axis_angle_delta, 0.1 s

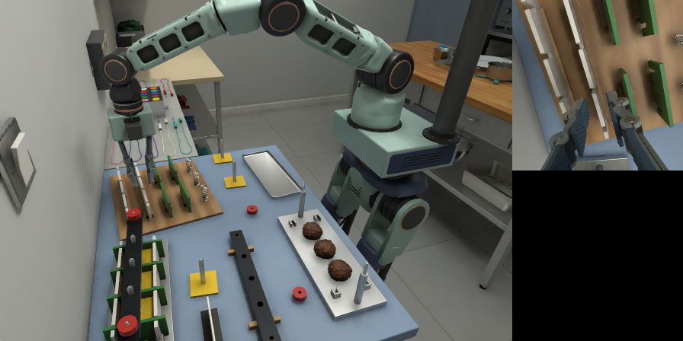R 671 -32 103, 1 -1 -100, -99 -12 0, 26. Base. Camera 615 760 586, -25 -81 -53, -96 30 1

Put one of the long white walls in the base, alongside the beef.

position: 0.2 0.5 -2.0
base: 0.0 0.0 0.0
